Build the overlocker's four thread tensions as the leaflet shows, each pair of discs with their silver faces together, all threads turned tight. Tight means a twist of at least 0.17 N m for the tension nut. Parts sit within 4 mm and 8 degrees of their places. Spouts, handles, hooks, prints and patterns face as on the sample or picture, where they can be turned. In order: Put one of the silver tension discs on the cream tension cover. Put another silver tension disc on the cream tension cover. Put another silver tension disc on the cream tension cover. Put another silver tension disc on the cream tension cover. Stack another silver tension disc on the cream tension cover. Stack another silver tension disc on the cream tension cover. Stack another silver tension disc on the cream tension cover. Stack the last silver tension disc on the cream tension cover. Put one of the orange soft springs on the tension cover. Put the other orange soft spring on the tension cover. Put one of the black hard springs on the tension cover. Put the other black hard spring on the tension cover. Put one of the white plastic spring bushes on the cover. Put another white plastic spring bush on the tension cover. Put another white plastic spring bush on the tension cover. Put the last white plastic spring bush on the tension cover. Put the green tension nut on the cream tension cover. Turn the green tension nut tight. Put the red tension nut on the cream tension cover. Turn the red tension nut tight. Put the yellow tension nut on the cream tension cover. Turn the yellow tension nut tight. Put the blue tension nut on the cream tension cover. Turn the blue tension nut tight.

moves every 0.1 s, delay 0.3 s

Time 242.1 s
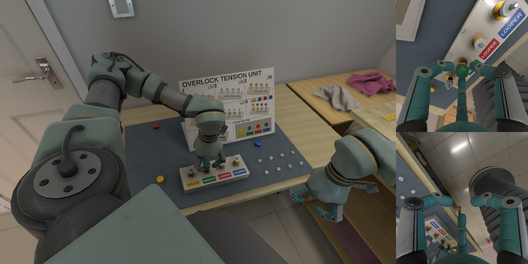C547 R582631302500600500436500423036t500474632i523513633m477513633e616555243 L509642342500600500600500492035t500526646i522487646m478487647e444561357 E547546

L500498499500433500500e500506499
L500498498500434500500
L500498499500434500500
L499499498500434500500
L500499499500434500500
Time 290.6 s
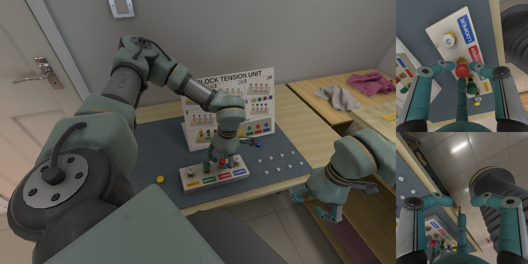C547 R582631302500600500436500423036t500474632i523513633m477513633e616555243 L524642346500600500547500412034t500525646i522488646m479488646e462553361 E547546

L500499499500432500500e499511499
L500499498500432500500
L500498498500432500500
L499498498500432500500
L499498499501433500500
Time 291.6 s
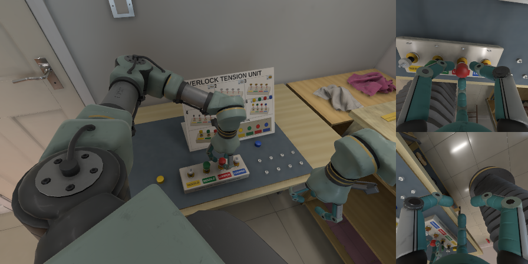C547 R582631302500600500436500423036t500474632i523513633m477513633e616555243 L524642346500600500555500584034t500525646i522488646m479488646e457564359 E547546

L500498498500432500500
L500499498500433500500
L500499499501433500500
L500498499500434500500t500496500i497502500m503502500e501512497
L500498499500441500500i496502500m504502500
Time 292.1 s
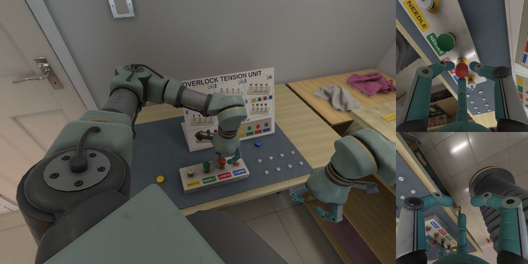C547 R582631302500600500436500423036t500474632i523513633m477513633e616555243 L524642346500600500455500589034t500525646i522488646m479488646e456570358 E547546

L500498499500452500500t500495500i496502500
L500499499500470500500t500496500i496502500m504502500
L500499498t500501500i496502500m504502500
L500500498t500499500i499500500m500501500
L500500498501502500500t500490496i488507494m511507494
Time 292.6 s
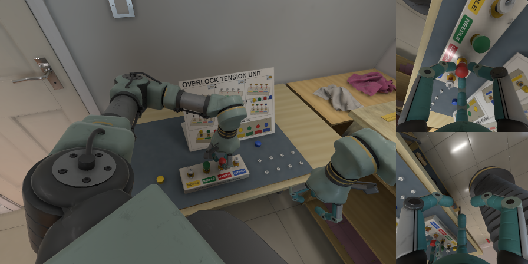C547 R582631302500600500436500423036t500474632i523513633m477513633e616555243 L524642346500600500401500517027t500521646i519489647m482489646e455576357 E547546

L500500498500514500500t500480490i477513485m522513486
L500499499500529500500t500480490i477513485m523513485
L500498499500546500500t500483491i480512487m521511487
L500498499500558500500t500484492m521510488
L500498498500565500500
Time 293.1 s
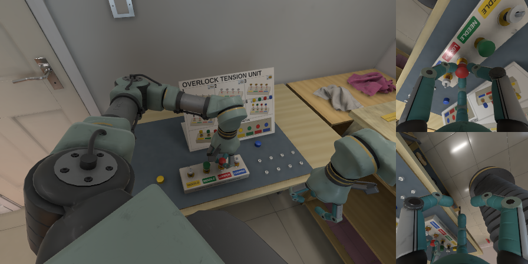C547 R582631302500600500436500423036t500474632i523513633m477513633e616555243 L524642346500600500400500509021t500519646i516491646m483491646e455576356 E547546

L500498498500567500500t500481491i477514485m524512486
L500498498500568500500t500479489i474515482m526513483e505485504
L500498498500568500500t500477487i472517479m529515480
L500498498500568500500
L500498498500568500500
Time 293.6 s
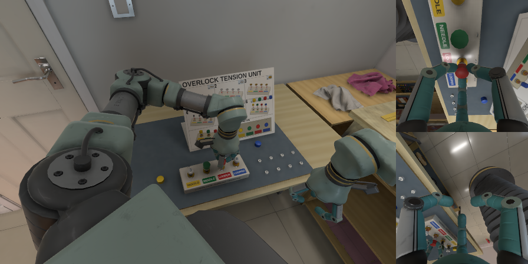C547 R582631302500600500436500423036t500474632i523513633m477513633e616555243 L524643346500600500441500580020t500518646i516491646m484492645e456572358 E547546

L500497498500568500500m528514481
L500497499500568500500
L500497499500567500500e506484503
L500497499500567500500
L499497499500567500500
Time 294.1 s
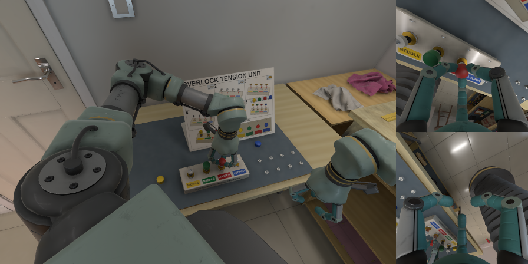C547 R582631302500600500436500423036t500474632i523513633m477513633e616555243 L524643346500600500539500592019t500518645i516491646m484492645e457566359 E547546

L499497499500568500500
L500497499500568500500
L500497499500568500500
L500497499500568500500
L500497499500568499500
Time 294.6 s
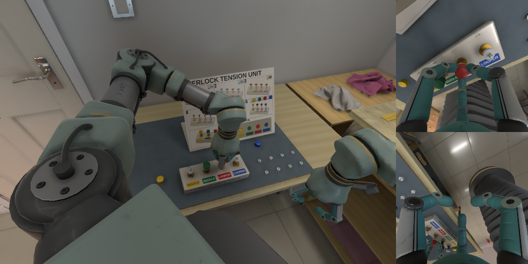C547 R582631302500600500436500423036t500474632i523513633m477513633e616555243 L524643346500600500599500513019t500518645i516491646m484492645e459560360 E547546

L500497499500568499500e508485501
L500497499500568500500
L500497499500568500500
L500497499500566500500
L500497499500558500500
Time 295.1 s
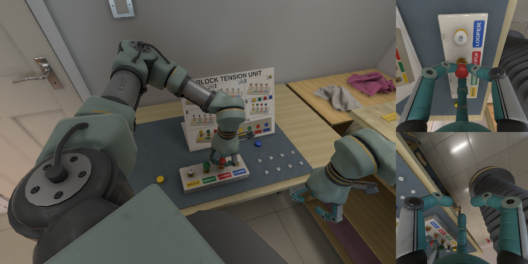C547 R582631302500600500436500423036t500474632i523513633m477513633e616555243 L524643346500600500562500421019t500518645i516491646m484492645e461554360 E547546

L500497499500547500500t500483491i478514486m522511487
L500497499500530500500t500494497i492505496m508504496
Lt500501500i500499500m499500500
L500497498t500502500i501499500m498499500
Lt500502500i502498500m498498500
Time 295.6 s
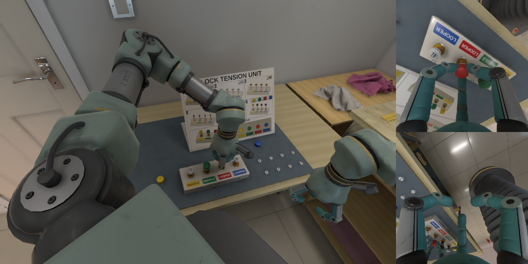C547 R582631302500600500436500423036t500474632i523513633m477513633e616555243 L524643346500600500468500405020t500518646i516491646m484491645e465549361 E547546

Lt500502500i503498500m498498500
Lt500502499
hold
Lt500502500i502499500m499499500
Lt500502501m498499501
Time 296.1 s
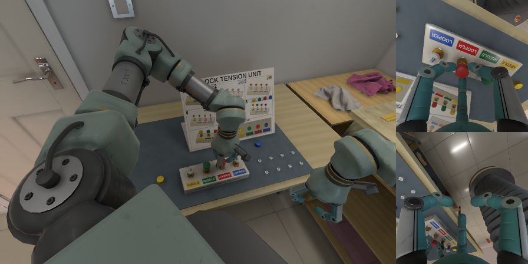C547 R582631302500600500436500423036t500474632i523513633m477513633e616555243 L524642346500600500461500408029t500523646i520488646m480489646e465548361 E547546

Lm498498501
hold
Lt500501500i501500500
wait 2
L500498499501486500500
L500498499501471500500
L500498499500453500500
L500499498500442500500
L500499499500435500500e496511500
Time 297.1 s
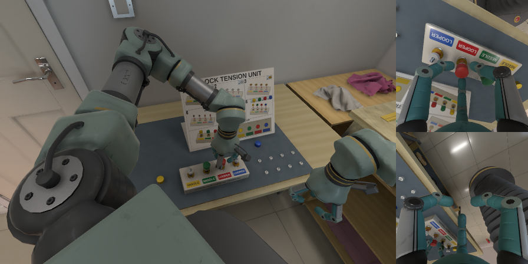C547 R582631302500600500436500423036t500474632i523513633m477513633e616555243 L524643346500600500470500405034t500526646i522488646m478487647e464549361 E547546

L500498499501433500500
L500498499501432500500
L500498498500432500500
L499499498500432500500
L499499499500433500500
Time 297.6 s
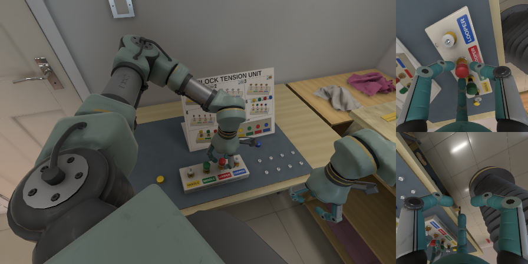C547 R582631302500600500436500423036t500474632i523513633m477513633e616555243 L524642346500600500556500417034t500526646i522488646m478487647e462554361 E547546

L500499498501433500500
L500498498501432500500e499511499
L500498498500432500500
L500498499500432500500
L500499499500432500500
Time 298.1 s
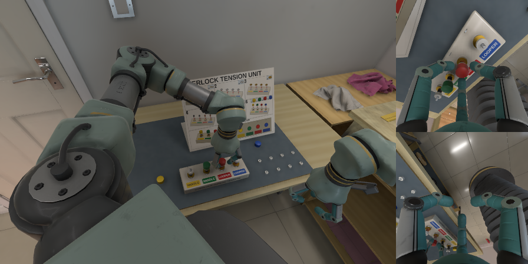C547 R582631302500600500436500423036t500474632i523513633m477513633e616555243 L524642346500600500600500506034t500526646i522488646m478487647e459560360 E547546

L500498499500432500500
L500498499501432500500
L500498499500433500500
L500499498500433500500e500511498
L500499498500432500500
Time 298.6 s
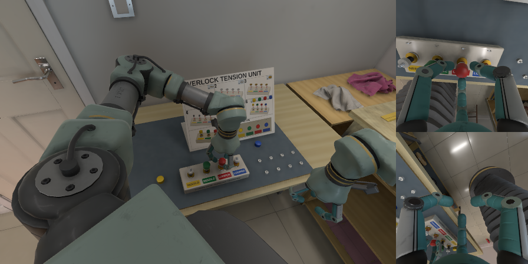C547 R582631302500600500436500423036t500474632i523513633m477513633e616555243 L524642346500600500545500589034t500526646i522488646m478487647e457566359 E547546

L500499499500432500500
L500498498500432500500
L500498499500432500500
L500498498500434500500t500497500i497502500m504502500
L500499499500442500500t500496500i496502500m504503500
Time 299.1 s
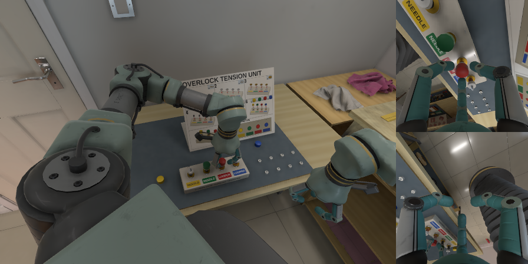C547 R582631302500600500436500423036t500474632i523513633m477513633e616555243 L524642346500600500446500584035t500526646i522488646m478487647e455571358 E547546

L500499499500453500500i496502500m504503500
L500499499500470500500t500496500i496502500m505503500
Lt500496500i496502500m505503500
Lt500498500i496502500m501500499
L500500498500502500500t500492496i489506494m512507493
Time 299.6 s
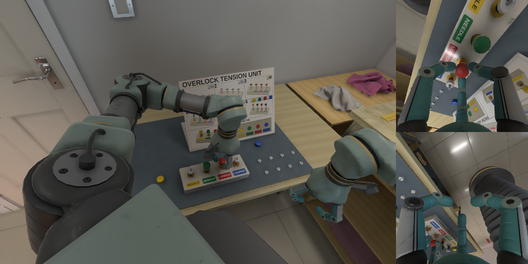C547 R582631302500600500436500423036t500474632i523513633m477513633e616555243 L524642346500600500401500512026t500522646i518490646m482490647e455577356 E547546

L500500498500514500500t500483491i478512486m523514485
L500500499500528500500t500476486i470517477m531518477
L500498499501545500500i472516479e505488504
L500498499501557500500i472515480m530517478
L500498499501564500500t500478488
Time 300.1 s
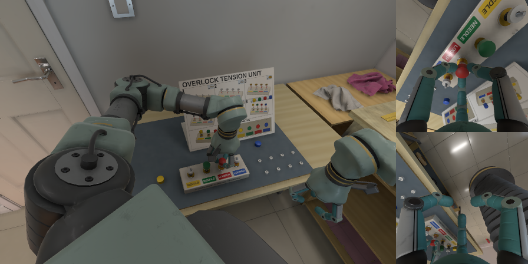C547 R582631302500600500436500423036t500474632i523513633m477513633e616555243 L524643346500600499400500509021t500519646i516491646m484491646e455577356 E547546

L500498499500566500500
L500498499500566500500
L500499499500566500500
L500499499500566500500
L500499499500566500500e507486503
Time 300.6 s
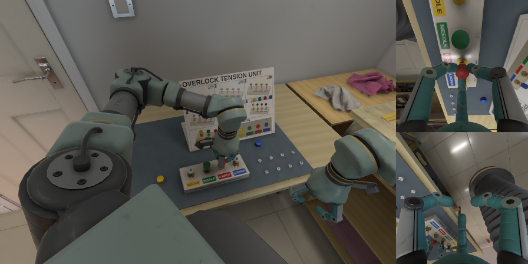C547 R582631302500600500436500423036t500474632i523513633m477513633e616555243 L524643346500600500439500580019t500518645i515492645m485491646e456571358 E547546

L500499499500566500500
L500499499500566500500
L500499498500567500500
L500499498500567500500
L500500498500567500500
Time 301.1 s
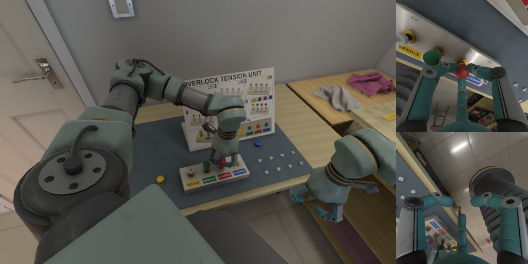C547 R582631302500600500436500423036t500474632i523513633m477513633e616555243 L524643346500600500544500590019t500518645i515492645m485491646e458565359 E547546

L500500498500566499500e506486502
L500500498500566499500
L500500498500566500500
L500500498500566500500
L500500498500567500500
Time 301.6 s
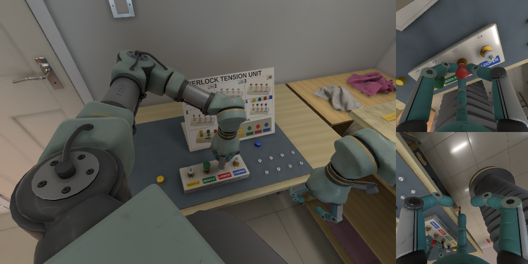C547 R582631302500600500436500423036t500474632i523513633m477513633e616555243 L524643346500600500600500510019t500518645i515492645m485491646e460559360 E547546

L500500498500567500500
L500501498500567500500
L499501498500566500500
Re499502501 L499501498500565500500e510487500
L499501498500558500500i475517482m532514479
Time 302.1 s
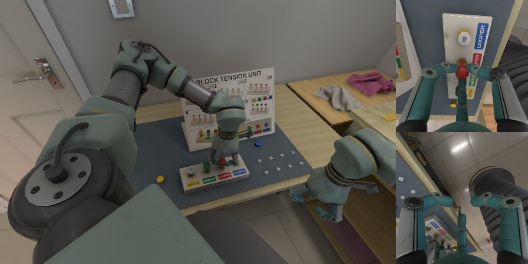C547 R582631302500600500436500423036t500474632i523513633m477513633e616555243 L524643346500600500568500427019t500518645i514491645m484492646e462555361 E547546

L499501498500547500500i478520482m533511479
L498501499500529500500i481523483m536508479
L497500499500514500500i483524483m537506478
hold
L498500499t499479488i483525483m538504478
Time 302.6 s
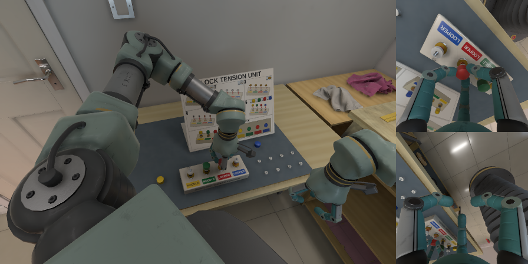C547 R582632303500600500436500423036t500474632i523513633m477513633e616556243 L524644346500600500479500402020t500518645i509486644m480498645e465550361 E547546

Lt499479488i483526483m538504478
Lt499484492i484519487m531506484
L498498499501495500500t500494497i495507496m510502496
L498496499501490500500t500501500i500499500m499500500
L498496499500491500500t500502500i501499500m498499500
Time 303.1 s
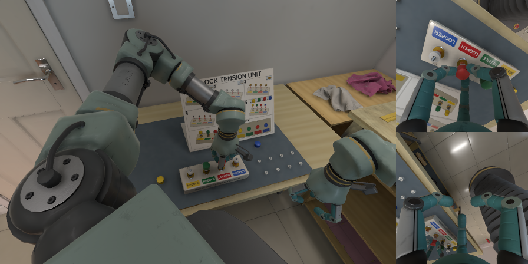C547 R582632302500600500436500423036t500474632i523513633m477513633e616556243 L524644346500600499472499404019t500518645i510487645m481497646e465549361 E547546

Lt500502500i502499500m497499500
L499497498500498500500t500503499i502498499m497499499
Lt500506500i508499500m497494500
L500498498t500505501i510499501m498493501
L500497499i509501501m500493501
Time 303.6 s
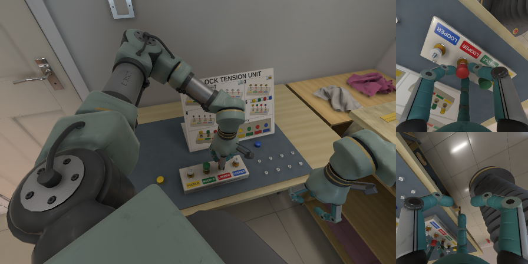C547 R582632302500600500436500423036t500474632i523513633m477513633e616556243 L524644346500600500480500402026t500521646i513485646m478496646e464550361 E547546

L500493499i504502501
L498487499500499500500m500497500
L490480497500493500500
L480477495500485500500m500499500
L467480493500471500500
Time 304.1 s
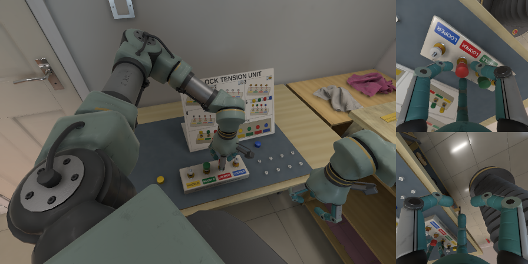C547 R582632302500600500436500423036t500474632i523513633m477513633e616556243 L524643346500600500481500402037t500527646i523485646m477488646e464549361 E547546

L458486492500459500500
L453492491500450500500
L451495490500447500500
L451497490500447501500
L451498490500447501500
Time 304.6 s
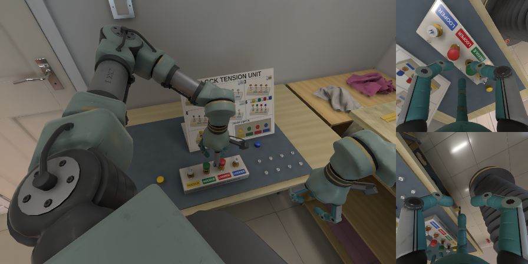C547 R582632302500600500436500423036t500474632i523513633m477513633e616556243 L512635344501600500519500402038t500527646i523486647m477487646e446548358 E547546

L452499491500447501500
L452501491500447500500
L452505491500447500500
L452508491500447500500
L454515490500447501500e458509468
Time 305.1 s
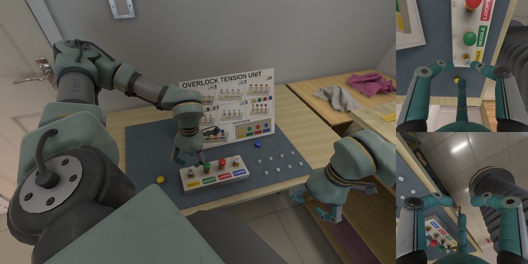C547 R582632302500600500436500423036t500474632i523513633m477513633e617556243 L493634341500600500580500440038t500527646i523486647m477487646e427552351 E547546

L458521492500447501500e467508471
L467528493500449501500
L475532495500452500500
L485529496500464500500
L493522498500477500500
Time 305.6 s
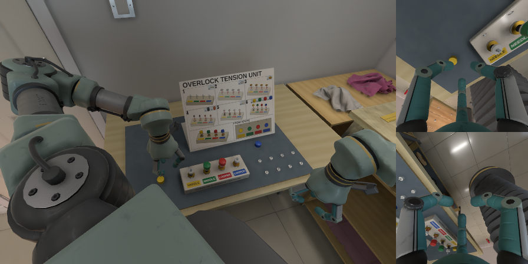C547 R582631302500600500436500423036t500474632i523513633m477513633e617556243 L471640338500600500597500525038t500527646i523486647m477487646e404556335 E547546

L498511498500489500500
hold
hold
hold
hold
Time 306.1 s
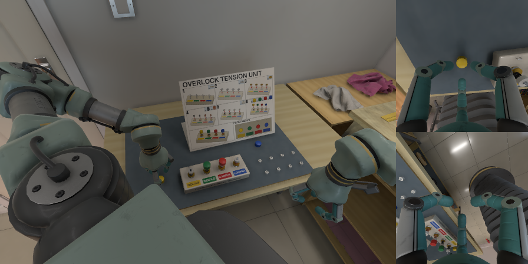C547 R582631302500600500436500423036t500474632i523513633m477513633e617556243 L465650337500600499578500563038t500527646i523486647m477487646e404557335 E547546

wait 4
L501498500
hold
hold
hold
L500503499501500500500
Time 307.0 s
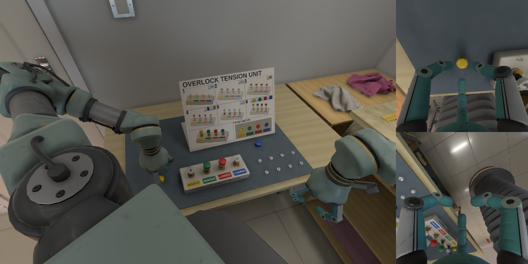C547 R582631302500600500436500423036t500474632i523513633m477513633e617556243 L466650337500600500577500563038t500527646i523486647m477487646e404557335 E547546

L500508500
L500515500
L500519500t500497500i497502500m503502500
L500517499t500496500i496503500m504502500
L500512499t500496500i496503500m504502500
Lt500496500i496503500m504502500
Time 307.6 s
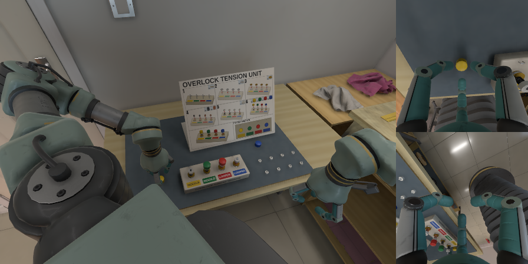C547 R582631303500600500436500423036t500474632i523513633m477513633e617556243 L466654337500600500577500563038t500527646i523486647m477487646e407557338 E547546

L500501498t500496500i496502500m504502500
Lt500496500i495502500m504502500
Lt500496500i499500500m499500500
Lt500499500i497501499m503501499
Lt500496498i491505496m508504496
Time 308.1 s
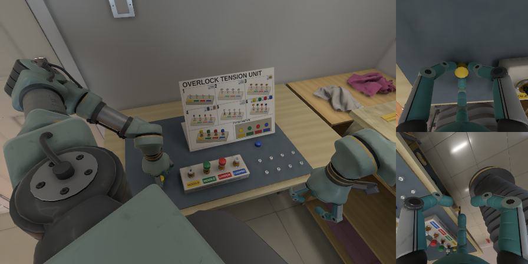C547 R582631302500600500436500423036t500474632i523513633m477513633e617556243 L466659337500600500577500563025t500520646i518490647m482489647e409558339 E547546

Lt500492496i486508493m514508493
Lt500490495i485508492m515508492
Lm514507493
hold
hold
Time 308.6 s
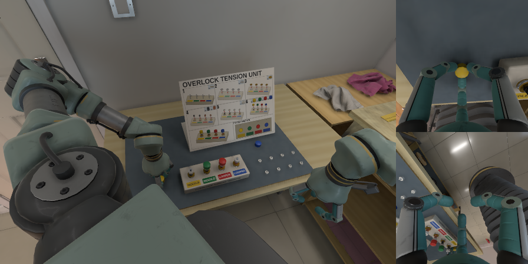C547 R582631302500600500436500423036t500474632i523513633m477513633e617556243 L466659337500600500577500563022t500519646i517491647m483490646e409558339 E547546

L500495499
L500490499500499500500
L501480499500490500500
L502472499500478500500
L503467499500463500500
L505464499500452500500
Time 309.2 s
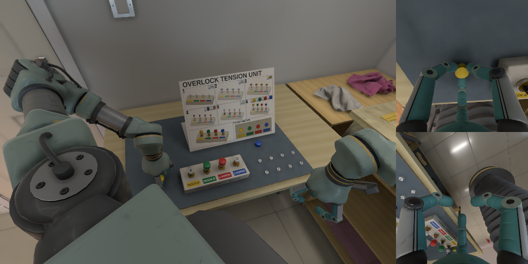C547 R582631302500600500436500423036t500474632i523513633m477513633e617556243 L466657337500600500577500564021t500518646i516491646m483490646e408557338 E547546

L509464499500445500500
L513466499500443501500
L518469499500443501500
L523473499500443500500
L528480500500443500500
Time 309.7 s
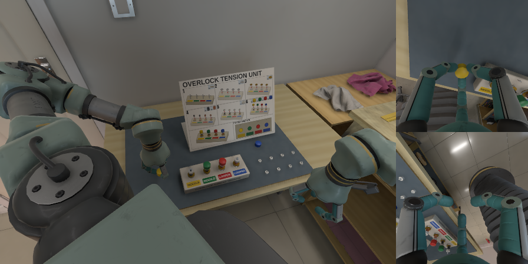C547 R582631302500600500436500423036t500474632i523513633m477513633e617556243 L468644337500600500532500595021t500518646i516491646m483490646e403556334 E547546

L532487500500442500500
L535493500500442500500
L535498499500442500500
L535502499500442500500
L534505499500444500500
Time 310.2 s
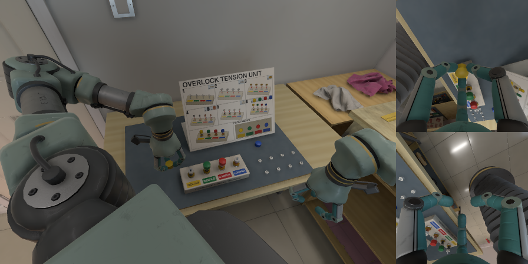C547 R582631303500600500436500423036t500474632i523513633m477513633e617556243 L478634338500600500448500585021t500518646i516491646m483490646e411555341 E547546

L527508499500455499500
L518510499500468499500
L508507499500482499500
L503503499
hold
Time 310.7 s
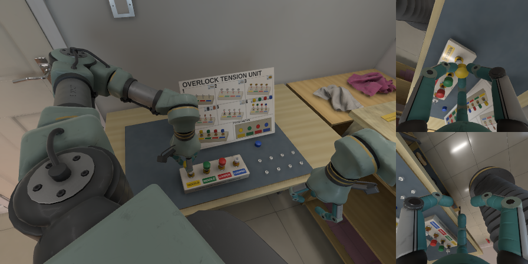C547 R582631302500600500436500423036t500474632i523513633m477513633e616556243 L493635338500600500402500518021t500518646i516491646m483490646e427556351 E547546

hold
hold
hold
hold
hold
L499500498
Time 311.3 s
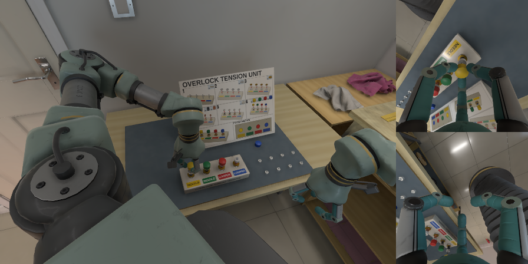C547 R582631302500600500436500423036t500474632i523513633m477513633e617556243 L495637338500600499400500502021t500518646i516491646m483490646e429557352 E547546

hold
L499502498500500501500
L500503499
L500504499
L500504499
L499504498
L500505498i486506493m513508494
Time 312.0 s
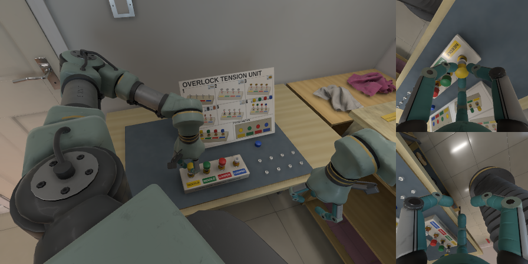C547 R582631302500600500436500423036t500474632i523513633m477513633e617556243 L495638338500600499400500502021t500518646i516491646m483490646e430558352 E547546

L500505499
L500504499
L500502499
hold
hold
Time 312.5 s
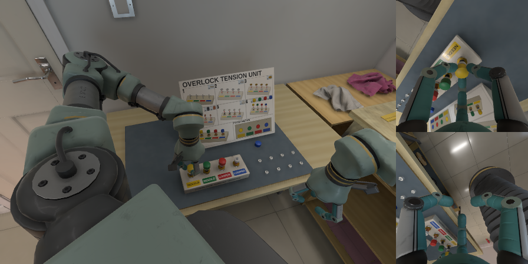C547 R582631302500600500436500423036t500474632i523513633m477513633e617556243 L495641338499600499400500502021t500518646i516491646m482491646e430559353 E547546

L500499499500513500500
L500499499500529500500m514506494
L500499499500546500500
L500499499500558500500
L500499499500564500500
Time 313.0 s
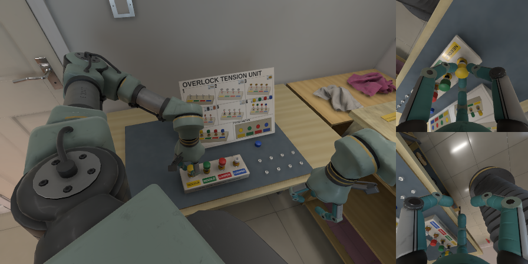C547 R582631303500600500436500423036t500474632i523513633m477513633e617556243 L495642338500600499401500510021t500518646i516491646m483491646e431559353 E547546

L501499499500567499500
L501499498500567499500
L500499498500567500500e505493503
L500499498501567500500
L500499498500568500500
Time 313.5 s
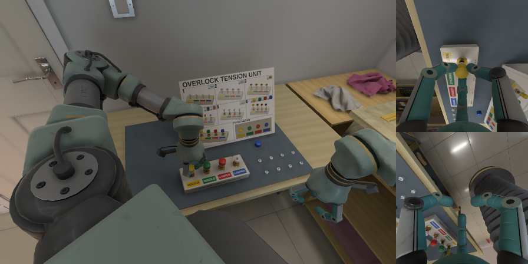C547 R582631302500600500436500423036t500474632i523513633m477513633e617556243 L495642338500600500446500584021t500518646i516491646m483491646e431558353 E547546

L500499498500568500500
L500499498500567500500e505492503
L500499498500567500500
L500499498500567500500e504498501
L500499498500567500500
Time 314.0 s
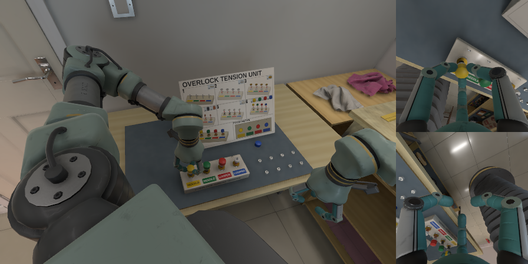C547 R582631302500600500436500423036t500474632i523513633m477513633e617555243 L495642338500600500545500590021t500518646i516491646m483491646e432555353 E547546

L499499498501567500500
L499499498501567500500
L499499498500568500500e501500500
L500499499500567500500i486507493m513505494
L499499499500567500500
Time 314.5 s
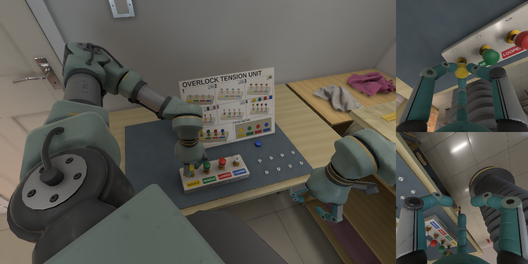C547 R582631302500600500436500423036t500474632i523513633m477513633e617556243 L495642338500600500600500509021t500518646i516491646m483491646e433553354 E547546

L499499499500567500500e501502500
L500499499500568500500
Re499501501 L500499499500567500500e500504500
L500499499500566500500
L500499499501558500500
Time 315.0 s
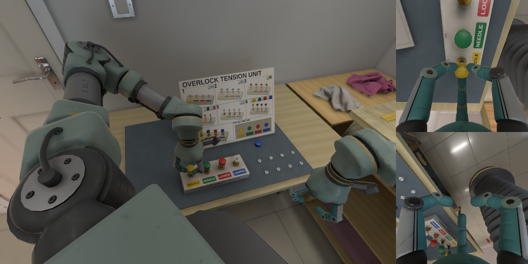C547 R582631302500600500436500423036t500474632i523513633m477513633e616556243 L495642338500600500559499419021t500518646i516491646m483491646e433553354 E547546

L500499499501548500500t500493497i489505495m510504496
L500498499500530499500t500498499i496502499m503501499
L500498500t500501500i501500500m499500500
Lt500502500i502499500m498499500
Lt500503500i503498500m498498500
